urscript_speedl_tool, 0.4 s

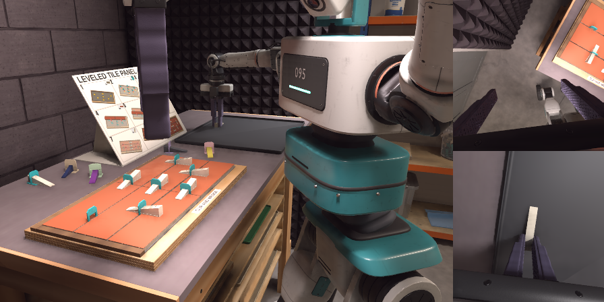R -41 358 1493, 0 100 0, 95 0 -31, 14. L -85 84 409, 0 100 0, -25 0 97, 128. Base. Camera 1277, 0 31 95, 100 1 0

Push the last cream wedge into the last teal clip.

speedl(in_tool([-0.001, -0.001, -0.037, 0.00, 0.00, 0.00]), a=5) # right
rq_move(255) # right
speedl(in_tool([0.000, 0.000, 0.000, 0.00, 0.00, 0.00]), a=5) # left
rq_move(0) # left
set_base([0.000, 0.000, 0.000])
